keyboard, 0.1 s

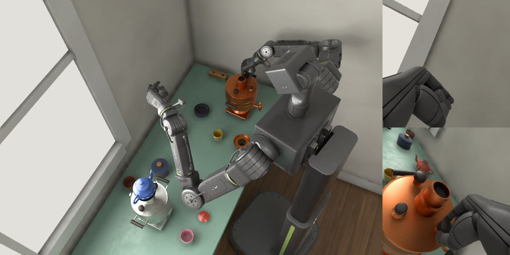R 155 1521 1272, 0 100 0, -100 0 3, 9, tips 14 27 103, 12 59 108, 5 37 60, -8 34 53, -18 33 48. L -229 1120 923, 6 23 97, 89 42 -16, 0, tips 17 -37 67, 15 -40 104, 5 -37 62, -8 -34 56, -19 -33 50. Base. Camera 1748, -8 84 54, 100 9 0

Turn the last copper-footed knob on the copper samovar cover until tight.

R> z4 thumb -3 -22 12 index -2 15 4 middle 0 0 2 ring 0 0 1 little -1 0 1 L> d9 f8 w18 k3 e1 j2
